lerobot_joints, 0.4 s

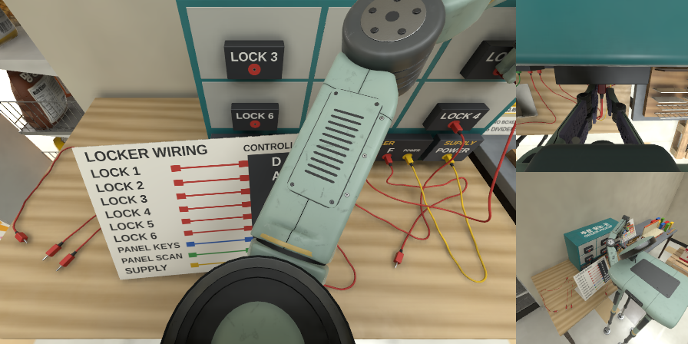R joints 21 117 81 52 -100 -109 -77, 640 -473 330, 13 -4 -99, 0 -100 4, 13. Torso joints 601. Base. Head 0 53. Camera 230 0 562, 60 0 -80, 0 -100 0
{"j1.pos": 21.1, "j2.pos": 116.6, "j3.pos": 81.0, "j4.pos": 52.1, "j5.pos": -99.8, "j6.pos": -108.7, "j7.pos": -76.6, "grip.pos": 11, "t1.pos": 600.7, "forward.pos": 0.0, "left.pos": 0.0, "turn_left.pos": 0.0, "pan.pos": -0.1, "tilt.pos": 53.2}

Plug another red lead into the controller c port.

{"j1.pos": 21.2, "j2.pos": 116.6, "j3.pos": 81.1, "j4.pos": 51.9, "j5.pos": -99.7, "j6.pos": -108.7, "j7.pos": -76.5, "grip.pos": 20, "t1.pos": 600.7, "forward.pos": 0.0, "left.pos": 0.1, "turn_left.pos": 0.0, "pan.pos": -0.1, "tilt.pos": 53.2}
